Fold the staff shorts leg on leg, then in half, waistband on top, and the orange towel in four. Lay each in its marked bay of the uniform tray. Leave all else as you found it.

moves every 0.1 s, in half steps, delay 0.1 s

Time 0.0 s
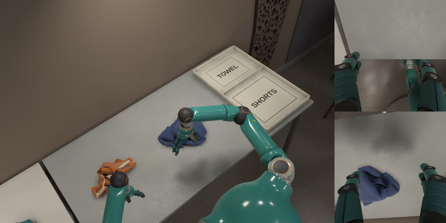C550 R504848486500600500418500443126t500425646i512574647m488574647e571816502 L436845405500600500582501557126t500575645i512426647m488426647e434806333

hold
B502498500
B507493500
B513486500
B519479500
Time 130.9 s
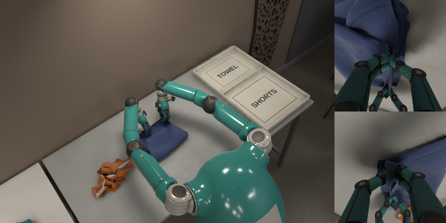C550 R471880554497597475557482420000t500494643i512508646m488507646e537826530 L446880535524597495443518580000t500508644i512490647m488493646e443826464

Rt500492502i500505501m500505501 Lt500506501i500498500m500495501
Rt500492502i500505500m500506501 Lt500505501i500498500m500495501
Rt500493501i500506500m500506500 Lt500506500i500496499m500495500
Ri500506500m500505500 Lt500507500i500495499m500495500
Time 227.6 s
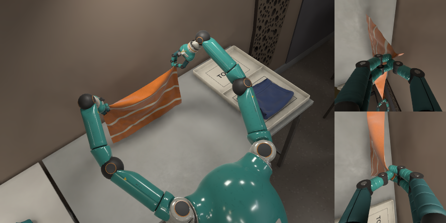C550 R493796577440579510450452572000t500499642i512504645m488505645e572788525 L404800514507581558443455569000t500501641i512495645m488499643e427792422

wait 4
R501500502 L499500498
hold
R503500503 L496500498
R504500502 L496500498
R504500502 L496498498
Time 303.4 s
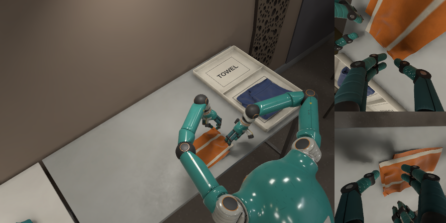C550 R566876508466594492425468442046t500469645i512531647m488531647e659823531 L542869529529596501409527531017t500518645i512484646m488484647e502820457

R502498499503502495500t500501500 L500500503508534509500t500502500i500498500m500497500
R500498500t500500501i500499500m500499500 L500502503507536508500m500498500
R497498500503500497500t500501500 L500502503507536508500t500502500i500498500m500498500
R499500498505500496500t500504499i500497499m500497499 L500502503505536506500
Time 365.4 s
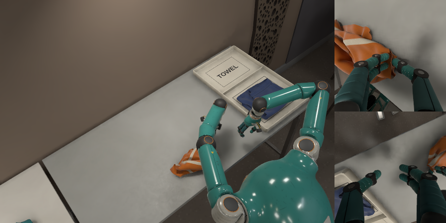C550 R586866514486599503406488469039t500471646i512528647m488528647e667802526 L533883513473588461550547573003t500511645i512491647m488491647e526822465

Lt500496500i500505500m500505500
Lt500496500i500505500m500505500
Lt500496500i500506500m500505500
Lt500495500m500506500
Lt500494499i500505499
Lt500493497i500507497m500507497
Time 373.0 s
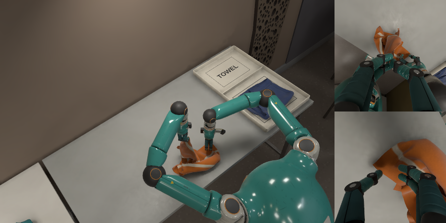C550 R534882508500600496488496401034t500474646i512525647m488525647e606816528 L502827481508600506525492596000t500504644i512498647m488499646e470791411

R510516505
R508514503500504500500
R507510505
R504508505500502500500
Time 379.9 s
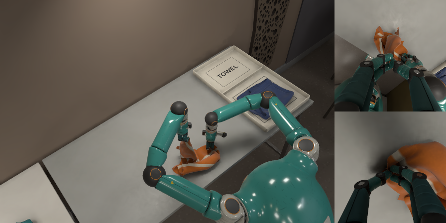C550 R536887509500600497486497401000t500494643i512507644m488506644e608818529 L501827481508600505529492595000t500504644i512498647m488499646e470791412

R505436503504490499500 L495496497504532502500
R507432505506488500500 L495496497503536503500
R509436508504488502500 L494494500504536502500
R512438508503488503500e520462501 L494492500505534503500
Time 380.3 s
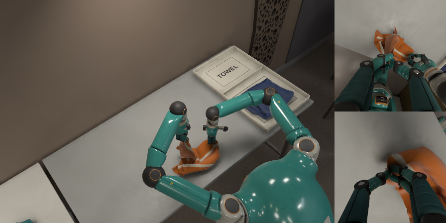C550 R538873510499600500494500400000t500494643i512507644m488506644e610811530 L500826480508600506552491585000t500504644i512499647m488499646e470792411

R514440509503488503500 L494490500507534505500
R515442511501486504500 L496488498507534505500
R516444512501486504500 L496486498507534505500
R515444514502488506500 L494484500507534505500
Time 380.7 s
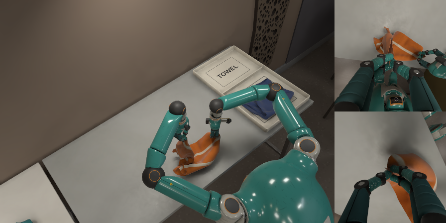C550 R541860512496600501504501400000t500495643i512507644m488506644e616804530 L499823480507599509572489569000t500503644i512499647m488499646e469792410

R516446515502488506500 L494482500507534505500
R519448515502486506500 L494482500507534505500
R519446515502486506500 L496482501508534503500
R519446515501488504500e524474497 L496480501508534503500
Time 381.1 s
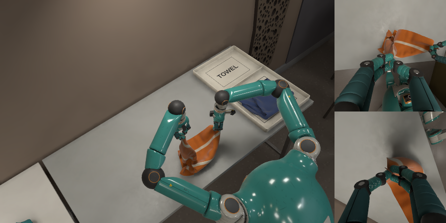C550 R544848515491600502514504401000t500495643i512507644m488506644e622800530 L498819480506599512588489547000t500503644i512499647m488499646e469792410

R518446514501488504500e527476497 L496480501507534505500
R516448512502488506500e524478497 L496478501508534506500e503488495
R515448514502488506500 L496480501508534506500e502490493
R515446514504488507500 L497478500508532509500
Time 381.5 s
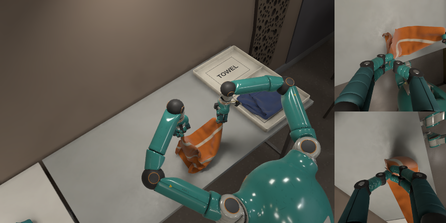C550 R548837518487599503523506403000t500495643i512507644m488506644e628795530 L497815481506598517597490522000t500503644i512499647m488499646e469791408

R513446512504490507500 L497478500509532511500
R513446512505490506500 L497476503509532511500
R512446511507490508500 L497476503509532511500
R512446511505490509500 L496476501509532511500
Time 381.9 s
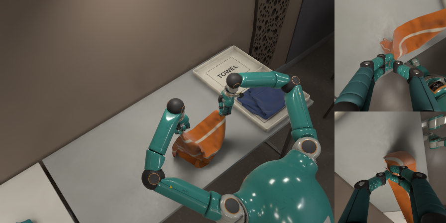C550 R551825521481598505530510405000t500495643i512507644m488506644e632792529 L496810481504598521600496498000t500503644i512498647m488499646e469790408

R513446512505490509500 L496472501509532511500
R512446511507490508500m500489495e517480493 L496472501509532511500
R512448511505490506500e516478491 L497472503509532511500
R511448512504490507500 L495470504509532511500
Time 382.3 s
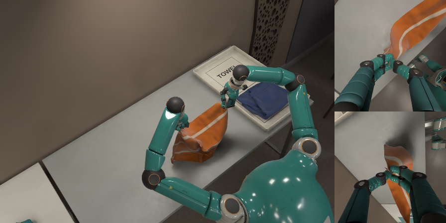C550 R554813523474596507537517408000t500495643i512507644m488506644e636788527 L495804481502596527596505474000t500503644i512499647m488500646e470789408

R511448512505490509500 L495470504509532511500
R511446512505490509500 L498470504509532511500
R511448512507492508500 L497470503509532511500e505484493
R508454509505492506500 L495472504508528509500e507476486
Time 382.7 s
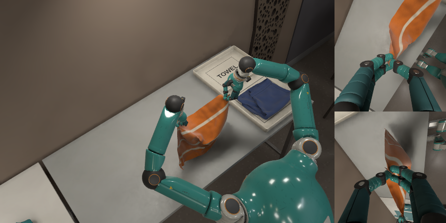C550 R556801526468594508542522412000t500495643i512507644m488506644e638785526 L495797482502594533586515452000t500503644i512498647m488501646e470787407

R507462508504492505500 L496474501508522506500
R505472506504494505500 L497480500507518505500i500523486
R502480506 L497488503504512505500
R501488504501498502500 L498494501501506502500
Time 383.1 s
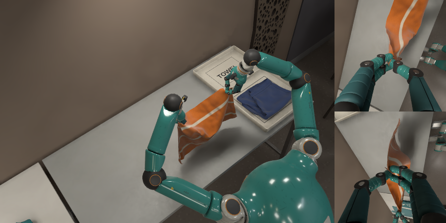C550 R557794528464593509545526415000t500495643i512507644m488506644e638783525 L494793483504593538577522439000t500503644i512498648m488501646e471784406

R500496500 L500496500500502500500
Lt500477485
hold
hold
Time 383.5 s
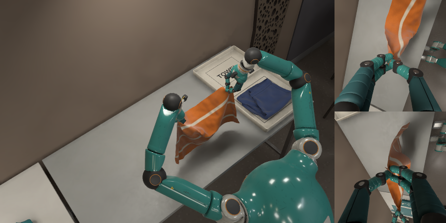C550 R557792528464593509546527415000t500495643i512507644m488506644e638783525 L494792483504593538576522438000t500502644i512498648m488501646e471784406

hold
hold
hold
hold
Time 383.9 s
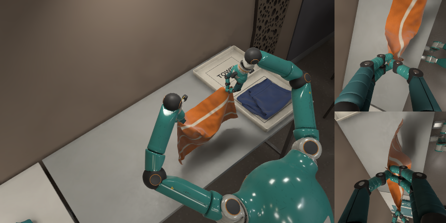C550 R557793528464593509546527415000t500495643i512507644m488506644e638783525 L494792483504593538576522438000t500502644i512498648m488501646e471784406

hold
hold
hold
hold
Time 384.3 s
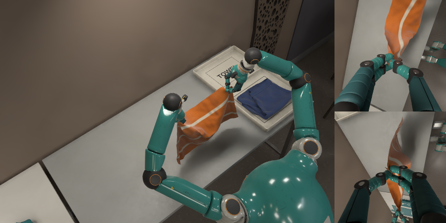C550 R557793528464593509546527415000t500495643i512507644m488506644e638783525 L494792483504593538576522438000t500502644i512498648m488501646e471784406

hold
hold
hold
hold
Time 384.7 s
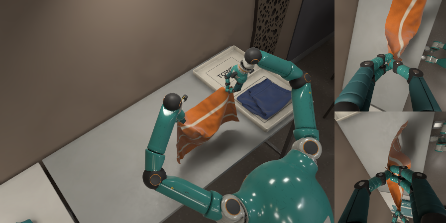C550 R557793528464593509546527415000t500495643i512507644m488506644e638783525 L494792483504593538576522438000t500502644i512498648m488501646e471784406

hold
hold
hold
hold
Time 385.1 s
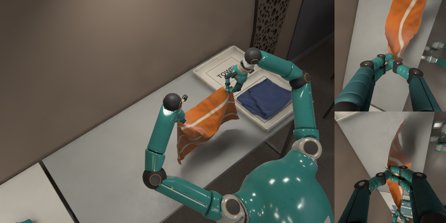C550 R557793528464593509546527415000t500495643i512507644m488506644e638783525 L494792483504593538576522438000t500502644i512498648m488501646e471784406

hold
hold
hold
hold
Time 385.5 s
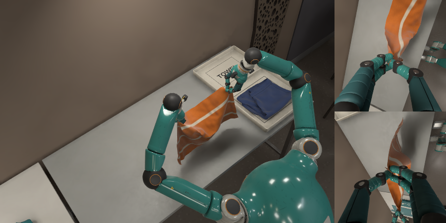C550 R557793528464593509546527415000t500495643i512507644m488506644e638783525 L494792483504593538576522438000t500502644i512498648m488501646e471784406

hold
hold
hold
hold
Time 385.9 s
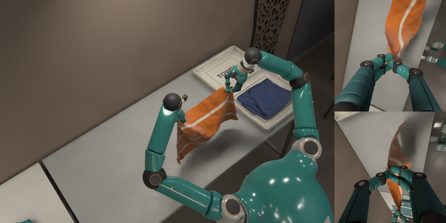C550 R557793528464593509546527415000t500495643i512507644m488506644e638783525 L494792483504593538576522438000t500502644i512498648m488501646e471784406

hold
hold
hold
hold
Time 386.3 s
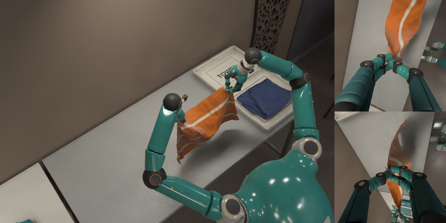C550 R557793528464593509546527415000t500495643i512507644m488506644e638783525 L494792483504593538576522438000t500502644i512498648m488501646e471784406

hold
hold
hold
hold
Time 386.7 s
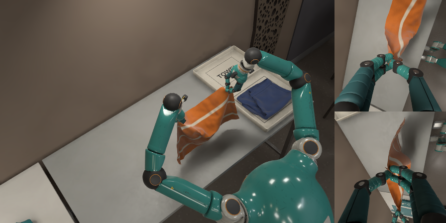C550 R557793528464593509546527415000t500495643i512507644m488506644e638783525 L494792483504593538576522438000t500502644i512498648m488501646e471784406

hold
R498498510500500503500 L483500499503502503500
R494496521502498506500 L465498499505506503500
R492496531505496506500 L450496501508508503500
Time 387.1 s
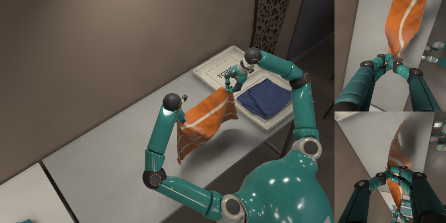C550 R557792529462592509546527415000t500495643i512507644m488506644e639783525 L491792483503592539575524438000t500502644i512498648m488501646e470785404

R489496536507496508500 L442496503510510505500
R488496540508496509500 L436498506509510508500
R485496543508496509500 L436498509511510509500
R483496547506496510500e497504503 L438498515512510508500
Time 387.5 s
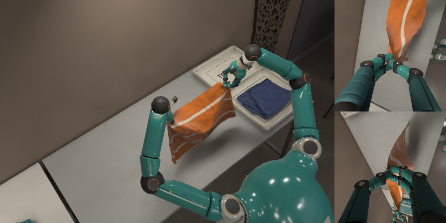C550 R554791537457589513547534418000t500495643i512507644m488505644e638785526 L479791484503589545569531434000t500502644i512498648m488500646e468788401

R480498547506496510500e498504501 L441500520512510508500
R477500550509496511500e493506504 L443502529511508509500
R471502552511498509500e483506505 L448502535511506509500
R470502553509500508500e479504503 L452504540511504509500
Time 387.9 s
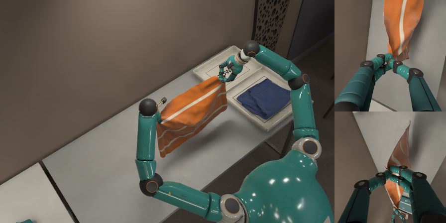C550 R549791548450585516546542422000t500495643i512507644m488505644e636786527 L466791489501585552562540433000t500502644i512497648m488500646e468790402

R470504553509500508500 L452508542511504509500
R467504553511500506500 L453506544511502509500
R467508553511500506500 L452508542509500508500
R466510552509500508500 L456508544509502508500
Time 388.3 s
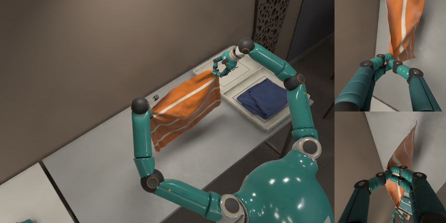C550 R542792560446581522544549425000t500495643i512507644m488505644e630788527 L456792498497581558558549435000t500502644i512497648m488500646e469791408

R467508550509500508500 L457510546508502509500
R467508550509500508500 L462510547508502509500
R467510550508502506500 L462510547509500508500
R469512546510502505500 L465512542509500508500
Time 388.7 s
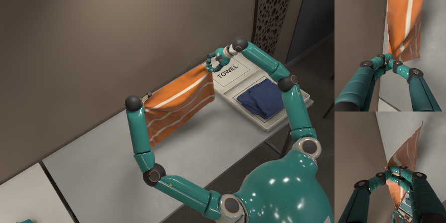C550 R535794571442577527542556429000t500495643i512507644m488505644e623790527 L447794508494577563554556437000t500502644i512497648m488500646e471792415

R474510537508500503500 L472510535507500508500
R481506527505500503500 L478506527504500505500
R487504519 L486504520503500503500
R494502511 L492502509503500503500
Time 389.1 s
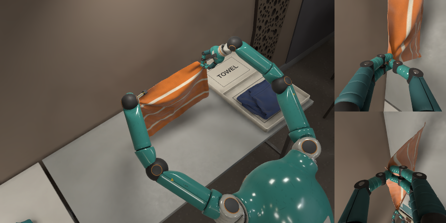C550 R530796579440574530540560431000t500495643i512507644m488505644e618791527 L441796516492575566551560439000t500502644i512498648m488500646e473793421

R498500504501500502500
hold
hold
R500500500
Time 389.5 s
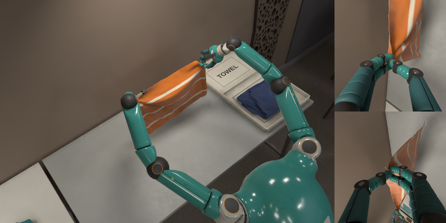C550 R529796580440574530540561432000t500495643i512507644m488505644e618791527 L440796516491574567551561439000t500502644i512498648m488500646e473793421

hold
hold
hold
hold
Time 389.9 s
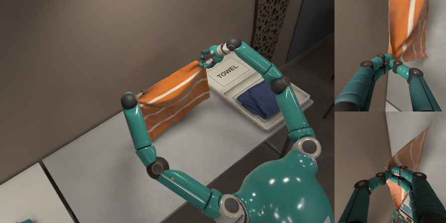C550 R529796580440574531540561432000t500495643i512507644m488505644e618791527 L440796516491574567551561439000t500502644i512498648m488500646e473793421

hold
hold
hold
hold
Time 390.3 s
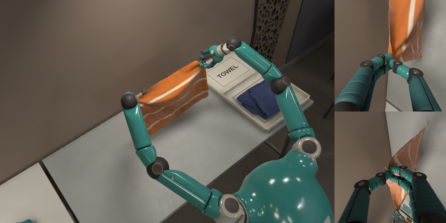C550 R529796580440574530540561432000t500495643i512507644m488505644e618791527 L440796516491574567551561439000t500502644i512498648m488500646e473793421

hold
hold
hold
hold
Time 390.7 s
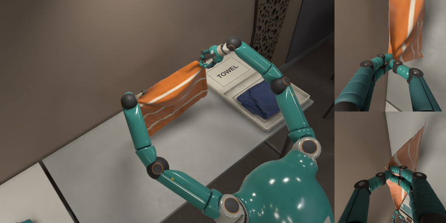C550 R529796580440574530540561432000t500495643i512507644m488505644e618791527 L440796516491574567551561439000t500502644i512498648m488500646e473793421

hold
hold
hold
hold
